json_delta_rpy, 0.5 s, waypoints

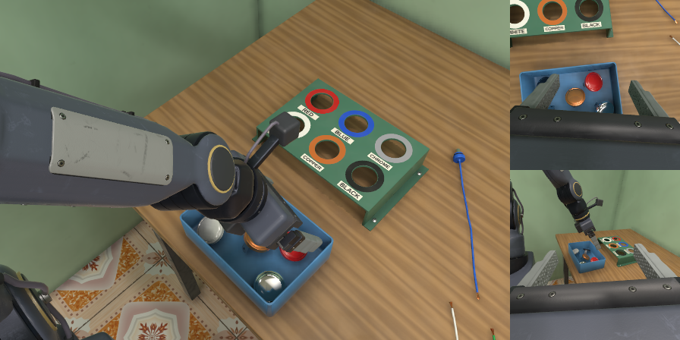R 369 -82 293, 6 99 -9, 98 -4 21, 110. L 404 268 139, 51 10 -86, 21 -98 1, 101. Camera 280 11 656, 17 54 -82, 93 -36 -4

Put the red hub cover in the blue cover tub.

{"right": {"position": {"x": -0.1, "y": -0.1, "z": 0.0}, "rotation": {"roll": 0.0, "pitch": -0.1, "yaw": -0.1}}, "left": {"position": {"x": -11.3, "y": -1.7, "z": 22.3}, "rotation": {"roll": 0.2, "pitch": 0.0, "yaw": 0.2}, "grip": 1.00}}
